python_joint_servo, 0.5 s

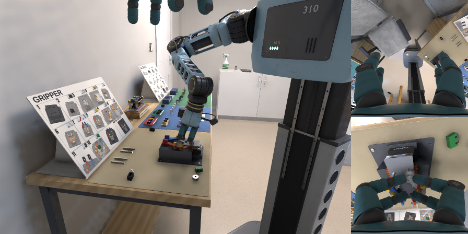R joints 60 61 -103 131 -139 79 -144, 319 -224 60, 15 -15 -98, 71 70 1, 9, tips 19 -12 108, 19 13 109, -19 11 108, -19 -10 107. L joints 113 10 -92 49 -74 106 -49, 563 87 448, 0 0 -100, 0 -100 0, 112, tips 19 66 131, 19 -66 131, -19 -66 131, -19 66 131. Torso joints 784. Base. Camera 695 350 401, -47 -82 -33, -87 50 0
right.servo_j([1.048, 1.072, -1.795, 2.290, -2.423, 1.372, -2.516])
right.gripper.move(0.009)
right.move_thumb(0.019, -0.012, 0.108)
right.move_index(0.019, 0.013, 0.109)
right.move_middle(-0.019, 0.011, 0.108)
right.move_ring(-0.019, -0.010, 0.107)
left.servo_j([1.972, 0.176, -1.604, 0.854, -1.291, 1.856, -0.858])
left.gripper.move(0.112)
left.move_thumb(0.019, 0.066, 0.131)
left.move_index(0.019, -0.066, 0.131)
left.move_middle(-0.019, -0.066, 0.131)
left.move_ring(-0.019, 0.066, 0.131)
torso.move(0.784)
base.move(0.000, 0.000, 0.000)

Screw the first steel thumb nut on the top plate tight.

right.servo_j([1.006, 1.039, -1.731, 2.251, -2.328, 1.463, -2.033])
right.gripper.move(0.000)
right.move_thumb(0.019, -0.006, 0.104)
right.move_index(0.019, 0.004, 0.103)
right.move_middle(-0.019, 0.004, 0.104)
right.move_ring(-0.019, -0.004, 0.104)
left.servo_j([1.972, 0.175, -1.604, 0.852, -1.291, 1.857, -0.859])
